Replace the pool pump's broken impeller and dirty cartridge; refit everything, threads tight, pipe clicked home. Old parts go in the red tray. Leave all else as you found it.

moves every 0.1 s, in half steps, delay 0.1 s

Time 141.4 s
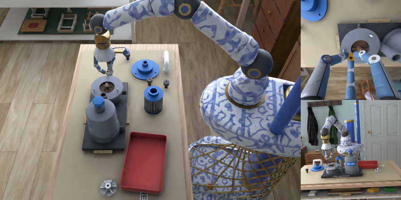C552 R457728476500600500449500414013t500486647i514507646m487507647e534639466

R516518587
R515540577
R514564569
R512574561m508494495
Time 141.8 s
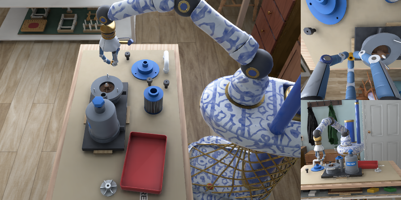C552 R460733492500600500449500414013t500485647i514507646m487507647e534643473

R510576556m509494495
R508578550t500509496i489494494m510493494
R507578542t500510495i488493493m512493493
R506570525
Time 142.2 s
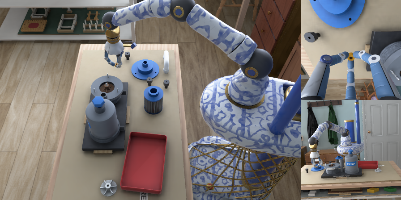C552 R462752506500600500449500414013t500485647i513507646m487507647e532657481

R501554510i488492493
R501538504t500509496i490493495m510494495
R500524500t500507497i492495496m508495496
R500512500
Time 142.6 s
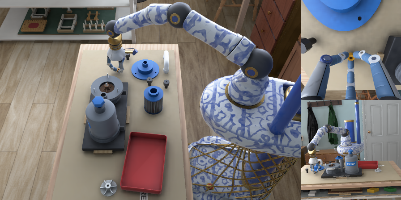C552 R463763508500600500449500414013t500486646i514507646m488507647e530663482

hold
Rm508494496
hold
Rt500506498i493496497m506496497
Rt500502499i498499499m502499499
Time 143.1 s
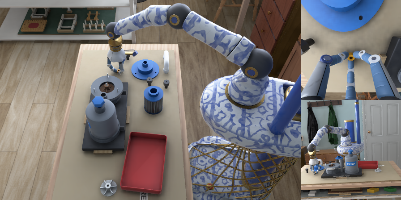C552 R463764508500600500449500414014t500485647i514507646m487507647e530664482

Rt500499500i501500500m500501500
R500500500500502500500i501500500m499501500
Rt500498500i502501500m498501500
Rt500498500i502501500m498501500
